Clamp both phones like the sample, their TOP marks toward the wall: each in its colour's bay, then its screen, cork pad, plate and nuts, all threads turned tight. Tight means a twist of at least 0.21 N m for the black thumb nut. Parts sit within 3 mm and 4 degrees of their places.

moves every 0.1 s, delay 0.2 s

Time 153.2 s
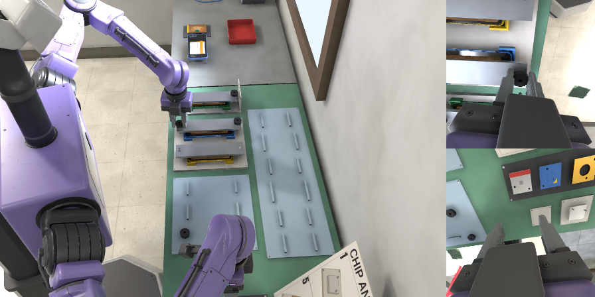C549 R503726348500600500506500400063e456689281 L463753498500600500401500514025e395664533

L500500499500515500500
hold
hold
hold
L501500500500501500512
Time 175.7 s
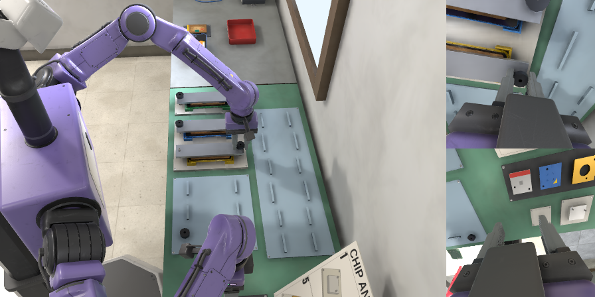C549 R503726348500600500506500400063e456689281 L513752473500600501599500484025e445652493

L500500500499574501500e497520522
L500500500500574501500
L500500500500573500500e497521519
L500500500500573500500
L499500500500573500500e496520516
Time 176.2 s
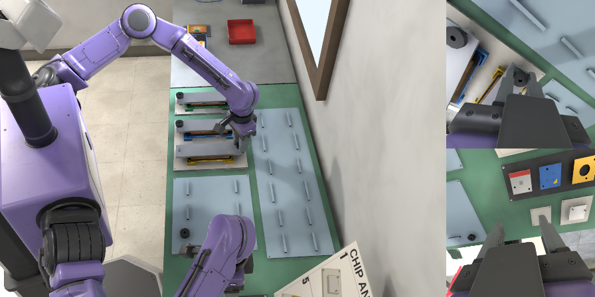C549 R503726348500600500506500400063e456689281 L513752473500600500529500404025e444660502

L499500500500574500500
L500500500500574500500e497521513
L500500500500574500500
L500500500500573500500e498522510
L500500500500573500500
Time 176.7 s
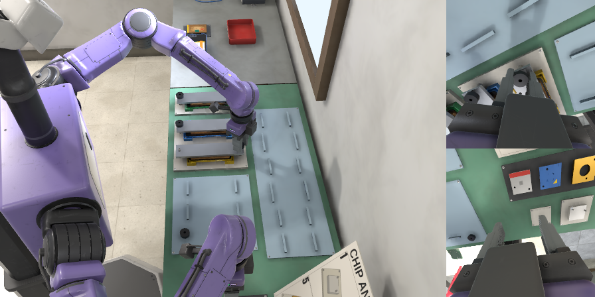C549 R503726348500600500506500400063e456689281 L513752473500600500427500431025e442668508

L500500501500574500500
L500500501500574500500e498516506
L500500501500574500500
L500500501500573500500e497519506
L500500501500573500500
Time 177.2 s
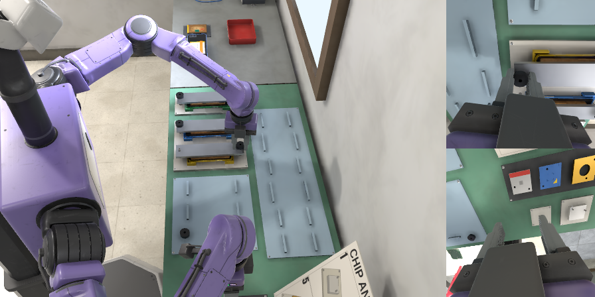C549 R503726347500600500506500400063e456689281 L513752473500600500406500534025e441676511

L500500501500574500500e498518504
L500500500500573500500
L500500500500566500500e500514502
L500500500500556500500
L500500500500536500500
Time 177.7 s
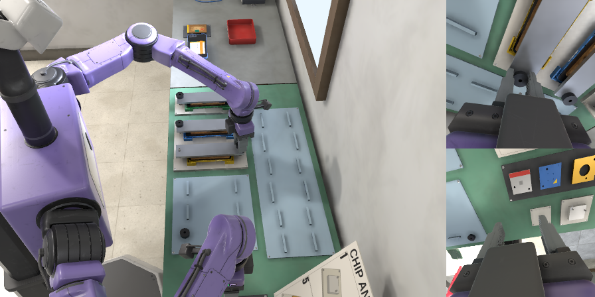C549 R503726348500600500506500400063e456689281 L513752473500600500488500599025e441683513

L500500500500519500500
hold
L500500500500501500500
hold
L500500500500499500512
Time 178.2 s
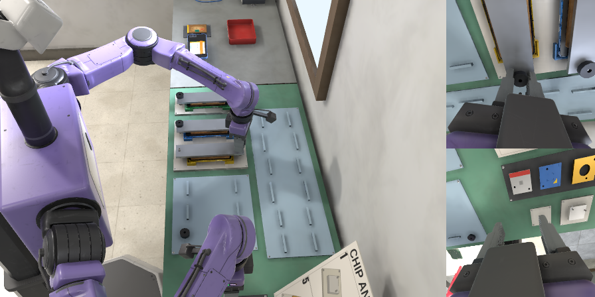C549 R503726348500600500506500400063e456690281 L513752473500600500530500595025e440684513

hold
L500500500500500500500
hold
L500500500500497500500
L500500500500483500500e501499499
L500500500500465500500
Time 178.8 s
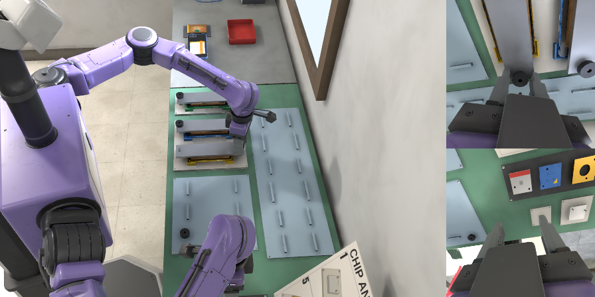C549 R503726348500600500506500400063e456690281 L513752473500600500529500596037e440684513

L500500500500447500500e502491498
L500499500500435500500
L500499500500429500500e501487498
L499499500500427500500
L499500500500427500500
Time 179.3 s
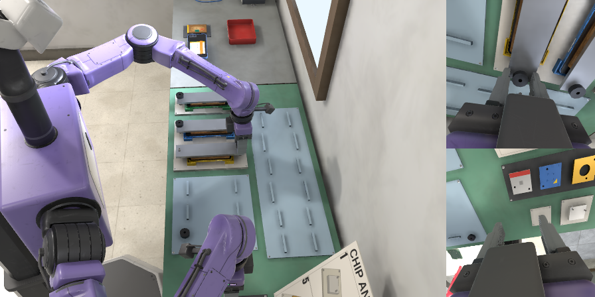C549 R503726348500600500506500400063e456689281 L513752473500600500466500594037e441680512

L500500500500427500500e502483495
L500500500500427500500
L500500500500427500500e502487495
L500499501500427500500
L500500500500427500500
